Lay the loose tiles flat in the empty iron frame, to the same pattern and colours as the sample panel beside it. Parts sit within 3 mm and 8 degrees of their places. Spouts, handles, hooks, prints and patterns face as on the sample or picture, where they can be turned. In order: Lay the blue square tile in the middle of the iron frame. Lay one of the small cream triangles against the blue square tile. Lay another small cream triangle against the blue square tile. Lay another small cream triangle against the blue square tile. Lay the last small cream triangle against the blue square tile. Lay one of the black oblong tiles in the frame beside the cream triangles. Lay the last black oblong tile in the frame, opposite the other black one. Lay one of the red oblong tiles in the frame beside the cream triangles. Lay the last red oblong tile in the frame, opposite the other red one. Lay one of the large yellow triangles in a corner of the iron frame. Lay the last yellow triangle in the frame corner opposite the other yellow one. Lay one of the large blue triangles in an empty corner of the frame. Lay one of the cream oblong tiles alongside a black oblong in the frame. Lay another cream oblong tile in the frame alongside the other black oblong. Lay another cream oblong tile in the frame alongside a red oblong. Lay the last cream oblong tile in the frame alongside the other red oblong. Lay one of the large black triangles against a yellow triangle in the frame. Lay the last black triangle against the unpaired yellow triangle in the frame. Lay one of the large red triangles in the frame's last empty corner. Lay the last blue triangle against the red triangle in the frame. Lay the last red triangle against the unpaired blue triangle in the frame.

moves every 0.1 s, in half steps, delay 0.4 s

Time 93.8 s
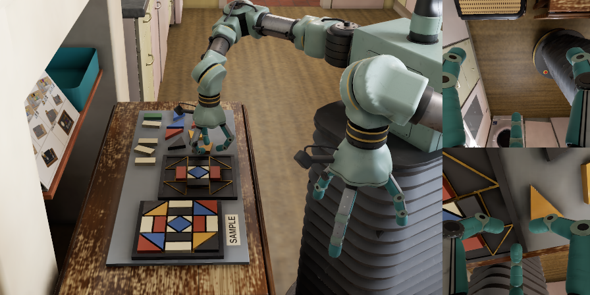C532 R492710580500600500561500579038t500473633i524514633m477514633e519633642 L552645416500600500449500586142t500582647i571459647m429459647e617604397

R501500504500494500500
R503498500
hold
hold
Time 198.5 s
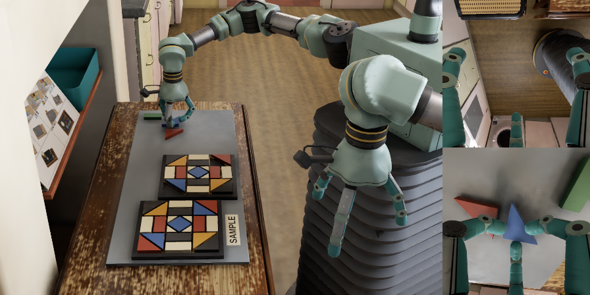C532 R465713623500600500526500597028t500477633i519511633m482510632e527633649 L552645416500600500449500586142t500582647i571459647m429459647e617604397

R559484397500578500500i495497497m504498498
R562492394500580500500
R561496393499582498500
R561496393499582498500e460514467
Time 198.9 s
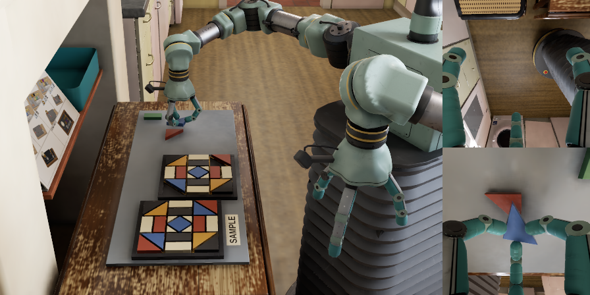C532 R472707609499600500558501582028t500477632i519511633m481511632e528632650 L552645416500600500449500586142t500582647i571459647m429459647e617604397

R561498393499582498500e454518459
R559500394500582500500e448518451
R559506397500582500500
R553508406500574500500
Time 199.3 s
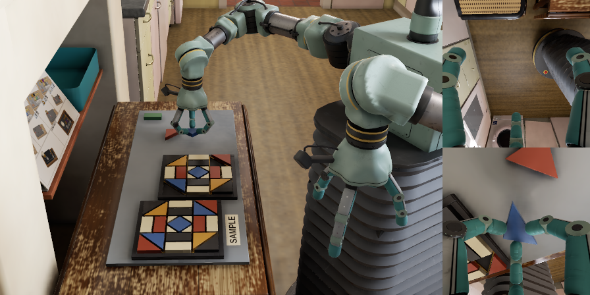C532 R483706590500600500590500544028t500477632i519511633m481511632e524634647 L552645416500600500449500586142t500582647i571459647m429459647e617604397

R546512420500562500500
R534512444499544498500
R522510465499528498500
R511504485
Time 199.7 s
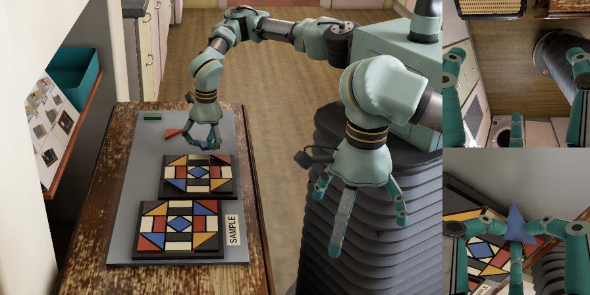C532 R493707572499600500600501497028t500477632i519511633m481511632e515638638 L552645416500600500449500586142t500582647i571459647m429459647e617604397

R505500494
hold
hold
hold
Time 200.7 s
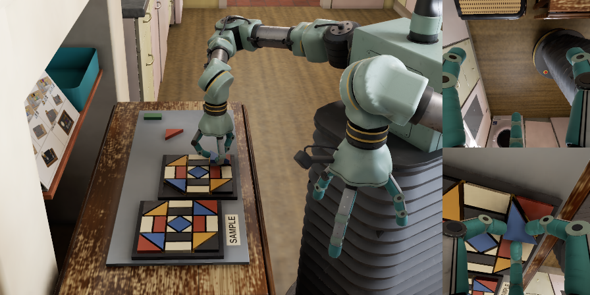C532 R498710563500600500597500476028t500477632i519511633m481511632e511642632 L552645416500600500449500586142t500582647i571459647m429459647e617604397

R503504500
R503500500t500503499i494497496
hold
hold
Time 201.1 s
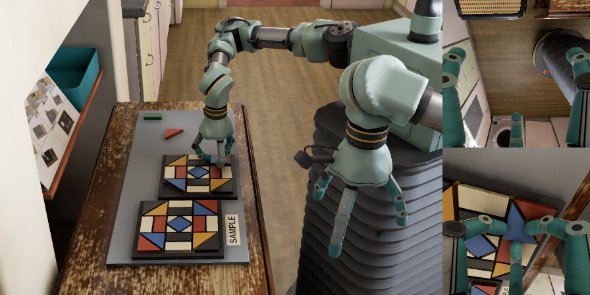C532 R498713563500600500597500476028t500477632i519511633m481511632e511643632 L552645416500600500449500586142t500582647i571459647m429459647e617604397

Rt500502499i496497497m503499499
Rt500501499i498499499m501500499
Rt500499500i501500500m499500500
Rt500498500i502501500m498501500
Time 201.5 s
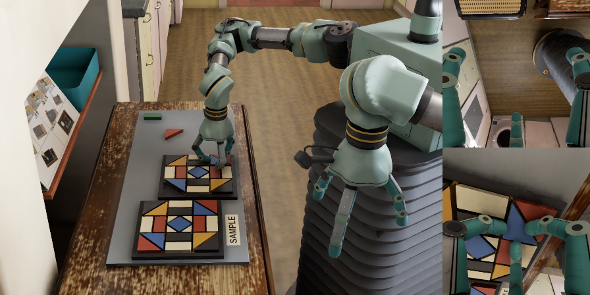C532 R498713563500600500597500476028t500477632i519511633m481510632e511644632 L552645416500600500449500586142t500582647i571459647m429459647e617604397

Rt500497500i503502500m498502500
Rt500498500m497502500
hold
Ri501500500
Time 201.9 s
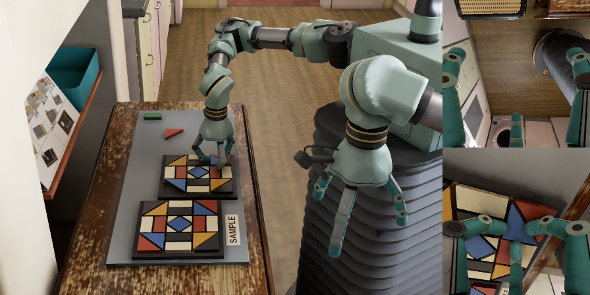C532 R498713564500600500597500476030t500476632i519511632m481511632e511644632 L552645416500600500449500586142t500582647i571459647m429459647e617604397

hold
hold
hold
R501490502
R497480507501498502500
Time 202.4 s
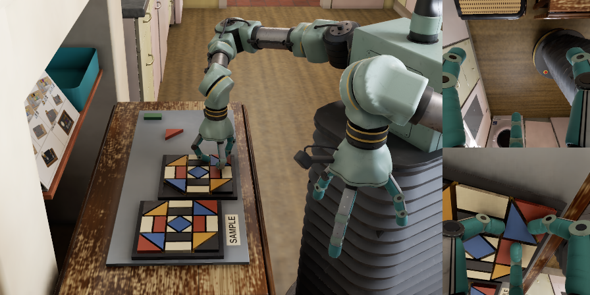C532 R498713564500600500597500476035t500474632i522513633m478513632e511644632 L552645416500600500449500586142t500582647i571459647m429459647e617604397

R487474519501494502500
R476476535500488500500
R459484559500482500500
R444492580500476500500
R433496595500472500500
R429496600498468501500
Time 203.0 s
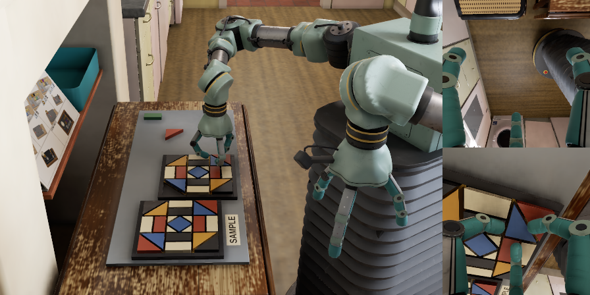C532 R496710566500600501598500479035t500474632i522513633m478513632e512641634 L552645416500600500449500586142t500582647i571459647m429459647e617604397

R428496603498468501500
R428498603501468502500
R427500601501468502500
R429504600501468502500
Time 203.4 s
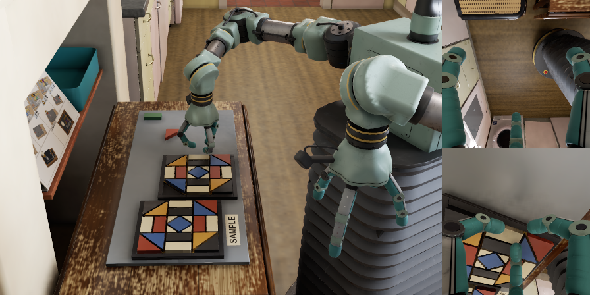C532 R484709581500600500600500495035t500474632i522513633m478513632e519637642 L552645416500600500449500586142t500582647i571459647m429459647e617604397

R435508591500470500500
R445512578501476502500
R462510554501482502500
R479508532501488502500
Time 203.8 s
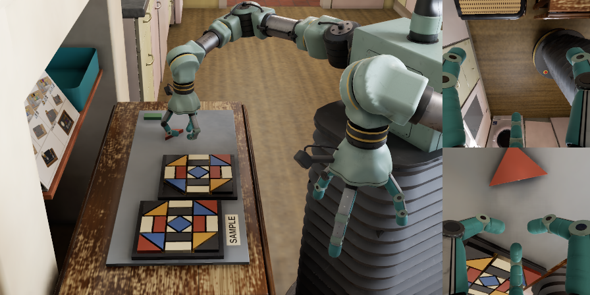C532 R471710600500600500599500515035t500474632i522513633m478513632e523635646 L552645416500600500449500586142t500582647i571459647m429459647e617604397

R492504513
R498500504
hold
hold
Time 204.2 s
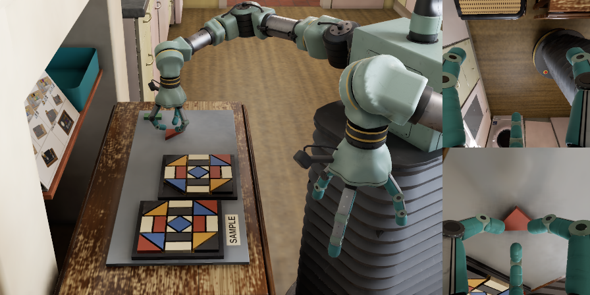C532 R463712611500600500596500527035t500474632i522513633m478513632e522636645 L552645416500600500449500586142t500582647i571459647m429459647e617604397

hold
hold
hold
R503496498
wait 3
R502504499
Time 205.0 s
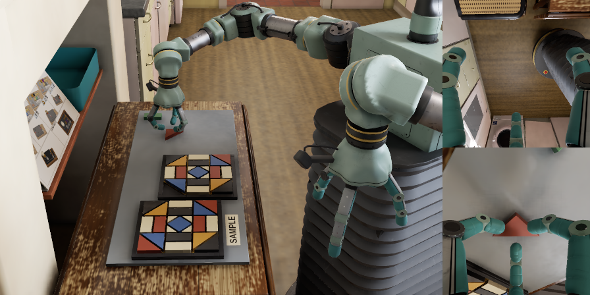C532 R462713612500600500596500528035t500474632i522513633m478513632e522636645 L552645416500600500449500586142t500582647i571459647m429459647e617604397

R502512499
R503516498
R504514499
R504508499
R503504500
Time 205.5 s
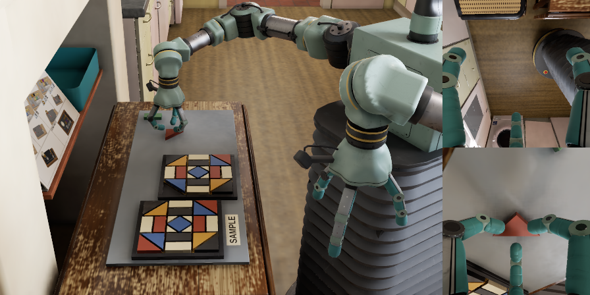C532 R462714611500600500596500528035t500474632i522513633m478513632e522636645 L552645416500600500449500586142t500582647i571459647m429459647e617604397

R502500499
hold
hold
hold
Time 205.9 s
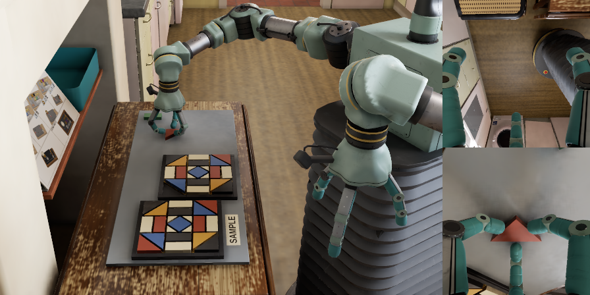C532 R462716611500600500596500528035t500474632i522513633m478513632e522637645 L552645416500600500449500586142t500582647i571459647m429459647e617604397

Rt500505500i496498500m504498500
hold
Rt500505500i496498500m504498500
Rt500499500i498499500m501500500
Rt500500499i497498498m503498498
Rt500502498i495497497m505497497
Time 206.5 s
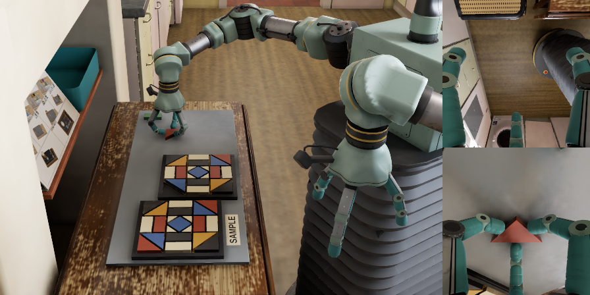C532 R462716611500600500596500528032t500476632i521512633m479512632e522637644 L552645416500600500449500586142t500582647i571459647m429459647e617604397

hold
Rt500504498
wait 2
R503492500
R503486498i495497497
R502478496500498500500
R502470489500494500500
R503466473500484500500
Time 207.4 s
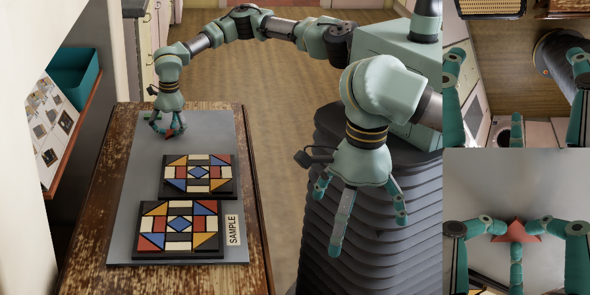C532 R462716611500600500596500528028t500477632i519511633m481511632e522637645 L552645416500600500449500586142t500582647i571459647m429459647e617604397

R506466449500472500500
R507466417500454500500
R509468388500438500500e454502457
R507472369500428500500
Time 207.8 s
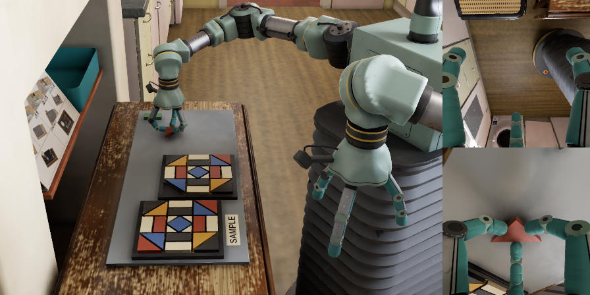C532 R462712610500600500595500531028t500478632i519510633m481511632e522636645 L552645416500600500449500586142t500582647i571459647m429459647e617604397

R509482361500422500500
R509490358500422500500
R509494358500420500500
R509496358498420501500
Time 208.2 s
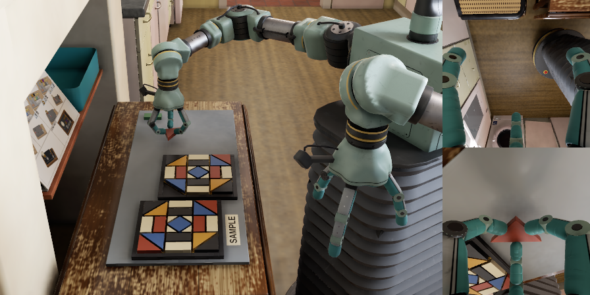C532 R463707592500600500579500561028t500478632i519510633m481511632e515636639 L552645416500600500449500586142t500582647i571459647m429459647e617604397

R510498360498420501500
R510502360498420501500i495499498
R509504361500422500500
R508508374500430500500
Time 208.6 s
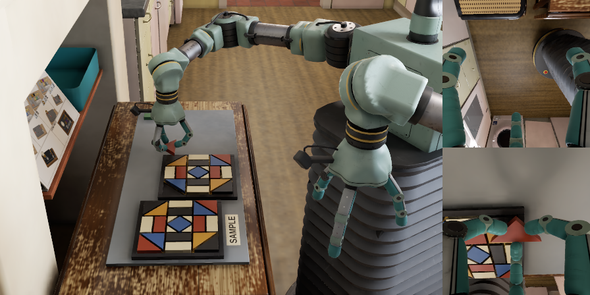C532 R465706567500600500541500591028t500478632i519510633m481511632e505638624 L552645416500600500449500586142t500582647i571459647m429459647e617604397

R506510395500440500500
R505512428498458501500
R505510455498474501500
R503506480
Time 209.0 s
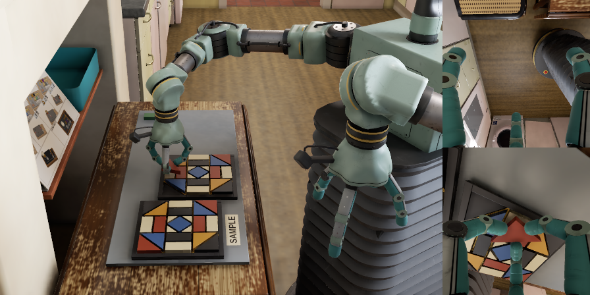C532 R466707542500600500493500600028t500478632i519510633m481511633e496639606 L552645416500600500449500586142t500582647i571459647m429459647e617604397

hold
R501498502500500500500
hold
hold
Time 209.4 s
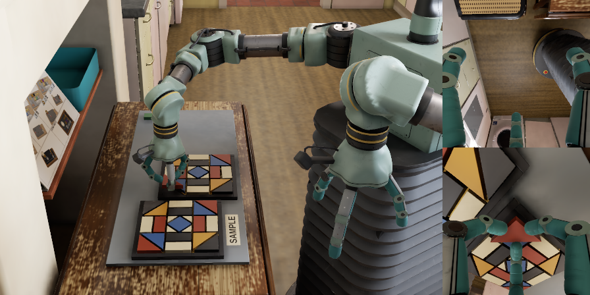C532 R467709531500600500473500596028t500478632i519511633m481511633e493640597 L552645416500600500449500586142t500582647i571459647m429459647e618604397

hold
hold
hold
R501498504
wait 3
R503500500
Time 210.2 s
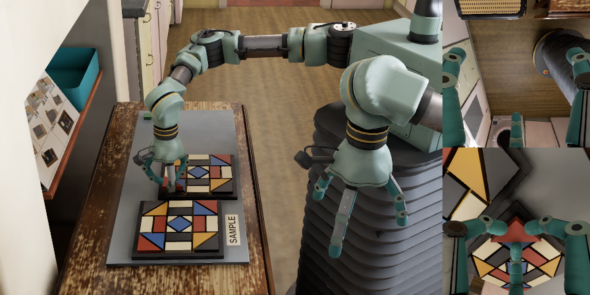C532 R467710532500600500473500596028t500478632i519511633m481511633e493640597 L552645416500600500449500586142t500582647i571459647m429459647e618604397

R503506500
R502510499
R500512500
R500510500
R501510502
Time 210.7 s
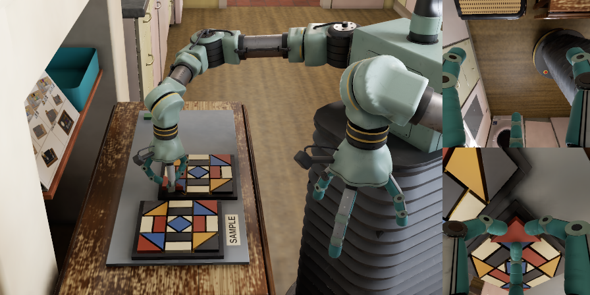C532 R467710532500600500473500596028t500478632i519511633m481511633e493640597 L552645416500600500449500586142t500582647i571459647m429459647e618604397

hold
hold
hold
Rt500502499i496499498m504497497
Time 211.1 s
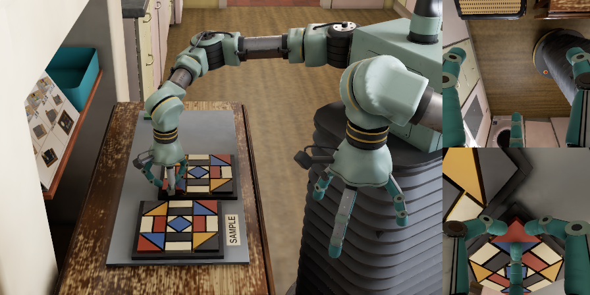C532 R466713532500600500473500596028t500478632i519511633m481511633e493642596 L552645416500600500449500586142t500582647i571459647m429459647e617604397

Rt500501500i499500500m501499500
Rt500499500i501500500m499500500
Rt500498500i502501500m498501500
Rt500497500i503502500m497502500
Ri503502500
Rm499501500
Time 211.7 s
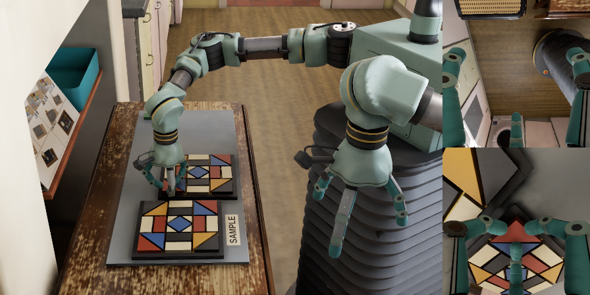C532 R466713532500600500473500596028t500478632i519511633m480511633e494642596 L552645416500600500449500586142t500582647i571459647m429459647e618604397

Rt500499500
hold
hold
hold
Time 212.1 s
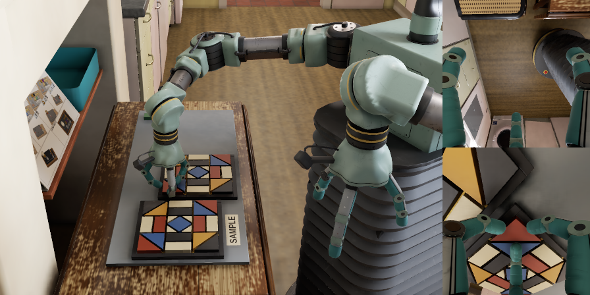C532 R466713532500600500473500596035t500475632i522513633m478513633e494642596 L552645416500600500449500586142t500582647i571459647m429459647e618604397

R503484500t500493501i507504502m493504502
R503468498t500490507i514508512m486508512
R508446487500498500500t500477514i517510512m483510512
R515430472500494500500t500478512i516509509m484509509
R527422449500490500500i512507504m488507504
R538420426500486500500m493504502
R549426404500482500500
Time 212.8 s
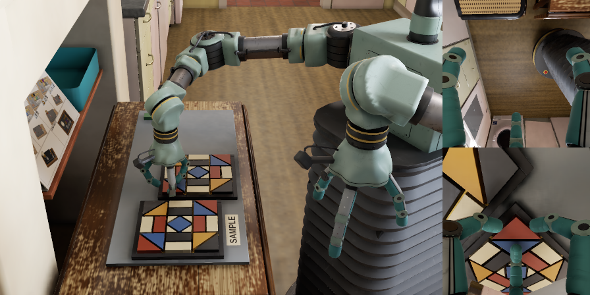C532 R466710532500600500473500596054t500467637i531518640m469518640e493640596 L552645416500600500449500586142t500582647i571459647m429459647e618604397

R557434388500478500500
R560450378500476500500
R562462377500476500500
R562478377500476500500
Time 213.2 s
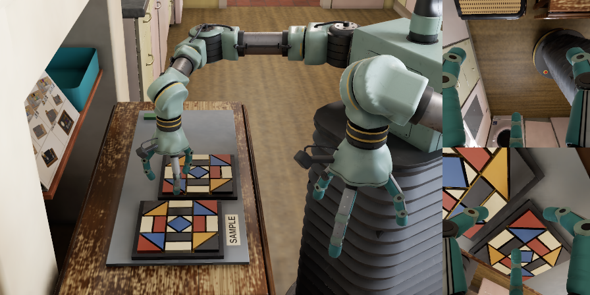C532 R471697522500600500467500594089t500447647i545526646m455526646e491632588 L552645416500600500449500586142t500582647i571459647m429459647e617604397

R562488380500476500500
R556496389500478500500
R547498405499482498500
R536498433497486500500
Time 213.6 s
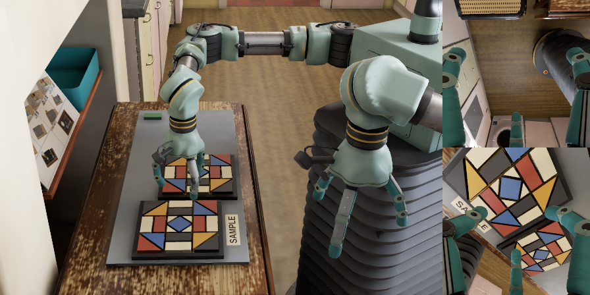C532 R482689500500600500454500589090t500447646i546526646m454526647e491628568 L552645416500600500449500586142t500582647i571459647m429459647e617604397

R524498458
R512498482498496501500
R505498494
hold
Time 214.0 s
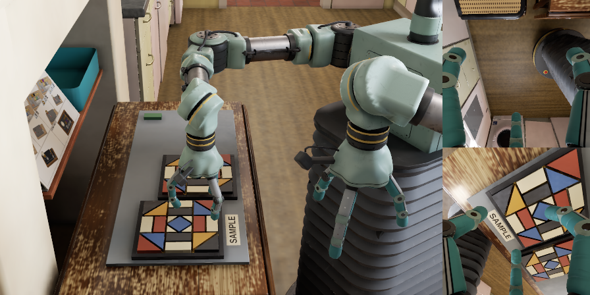C532 R491688481500600500443500582090t500447646i546526646m454526647e494627550 L552645416500600500449500586142t500582647i571459647m429459647e618604397

hold
hold
hold
R501498504
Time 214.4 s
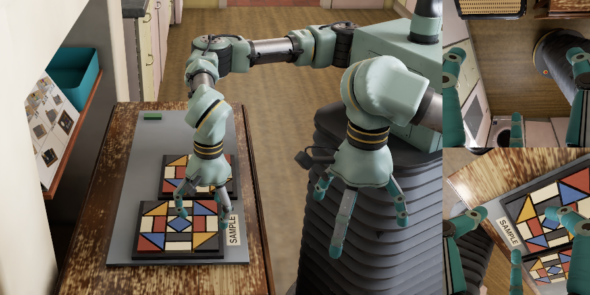C532 R493688476500600500440500580090t500447646i546526646m454526647e495627547 L552645416500600500449500586142t500582647i571459647m429459647e618604397

hold
hold
hold
R500498503
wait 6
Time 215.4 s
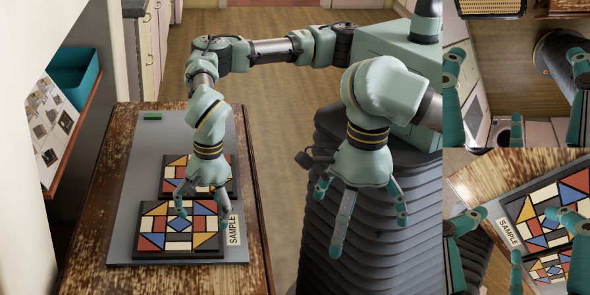C532 R493688477500600500440500580090t500447646i546526646m454526647e495627548 L552645416500600500449500586142t500582647i571459647m429459647e618604397

hold
hold
hold
hold
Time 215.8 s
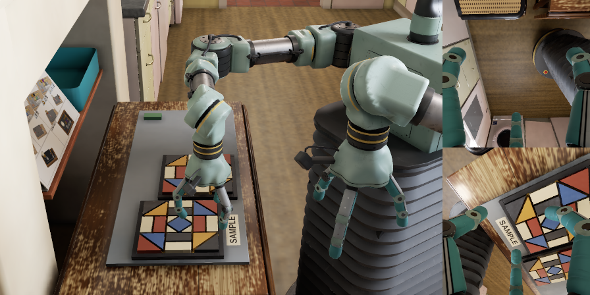C532 R493688477500600500440500580090t500447646i546526646m454526647e495627548 L552645416500600500449500586142t500582647i571459647m429459647e618604397

hold
hold
hold
hold
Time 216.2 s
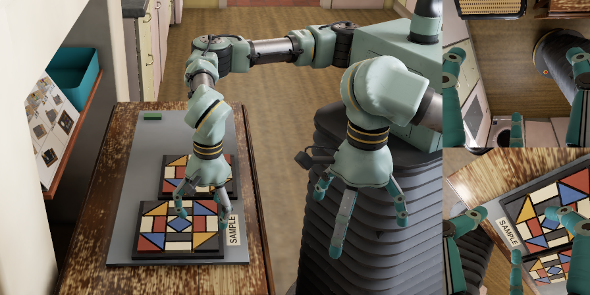C532 R493688477500600500440500580090t500447646i546526646m454526647e495627548 L552645416500600500449500586142t500582647i571459647m429459647e618604397

done
